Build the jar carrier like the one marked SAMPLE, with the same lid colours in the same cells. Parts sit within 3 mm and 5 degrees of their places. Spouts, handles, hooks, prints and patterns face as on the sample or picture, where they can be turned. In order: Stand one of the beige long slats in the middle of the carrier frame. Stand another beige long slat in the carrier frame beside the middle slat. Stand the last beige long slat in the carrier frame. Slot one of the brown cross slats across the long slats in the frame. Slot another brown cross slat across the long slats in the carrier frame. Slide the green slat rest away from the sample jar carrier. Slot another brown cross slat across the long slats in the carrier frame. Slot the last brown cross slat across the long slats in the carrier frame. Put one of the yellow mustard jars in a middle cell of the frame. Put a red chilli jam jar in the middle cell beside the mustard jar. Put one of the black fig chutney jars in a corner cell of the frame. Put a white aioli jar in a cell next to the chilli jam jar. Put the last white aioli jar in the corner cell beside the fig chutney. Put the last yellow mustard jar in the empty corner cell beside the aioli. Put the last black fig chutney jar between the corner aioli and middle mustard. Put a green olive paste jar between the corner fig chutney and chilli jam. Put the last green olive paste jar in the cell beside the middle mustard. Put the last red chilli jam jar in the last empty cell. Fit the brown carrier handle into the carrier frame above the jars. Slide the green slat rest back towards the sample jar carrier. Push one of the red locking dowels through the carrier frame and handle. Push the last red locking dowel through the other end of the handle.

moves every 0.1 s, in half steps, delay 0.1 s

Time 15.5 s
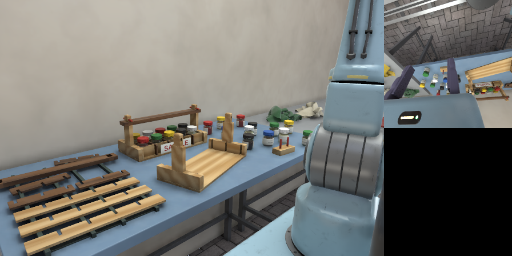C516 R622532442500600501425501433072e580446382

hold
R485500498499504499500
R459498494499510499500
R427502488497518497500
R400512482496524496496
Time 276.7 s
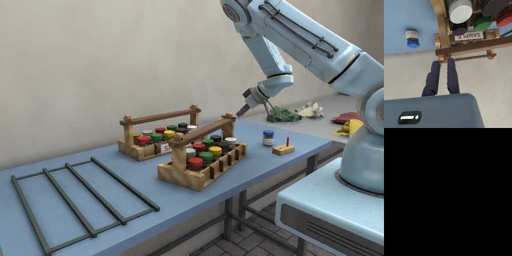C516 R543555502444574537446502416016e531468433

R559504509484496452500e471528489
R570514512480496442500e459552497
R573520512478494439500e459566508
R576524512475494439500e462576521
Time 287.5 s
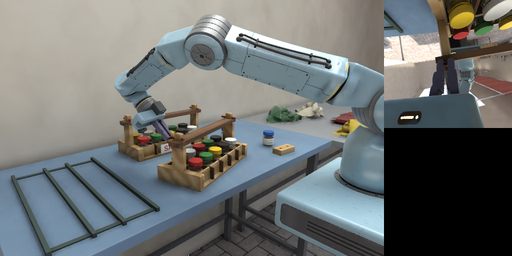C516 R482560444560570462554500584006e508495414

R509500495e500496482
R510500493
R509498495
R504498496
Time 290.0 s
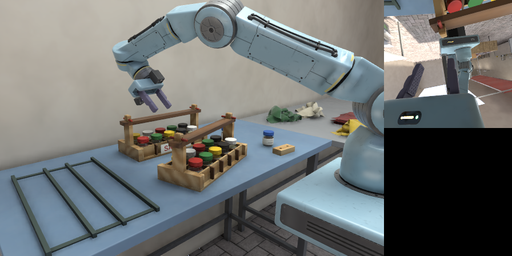C516 R481538445560571462554500584057e514483418

hold
hold
hold
hold
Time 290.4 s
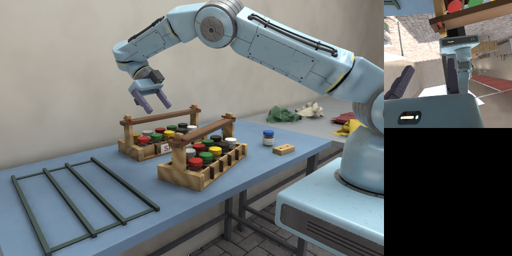C516 R481538445560571462554500584072e514483418

hold
hold
hold
hold
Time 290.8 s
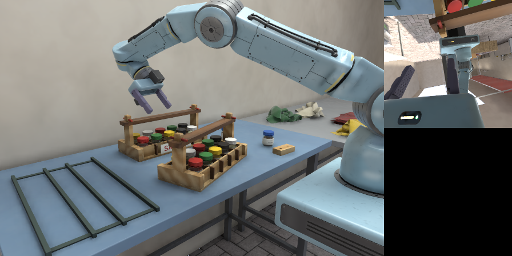C516 R481538445560571462554500584072e514483418

done
